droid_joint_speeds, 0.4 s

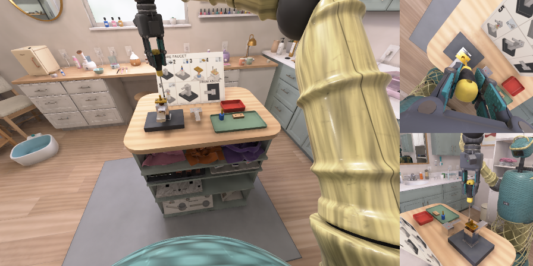R joints 129 4 71 64 131 96 22, 774 118 309, 0 0 -100, 55 -84 0, 31. Torso joints 504. Base. Camera 132 -34 464, 76 -2 -65, -4 -100 -2

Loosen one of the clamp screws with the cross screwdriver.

[0.20, -0.09, -0.38, -0.01, 0.35, -0.16, 1.90, 1.00, -0.003, 0.000, 0.000, 0.000]
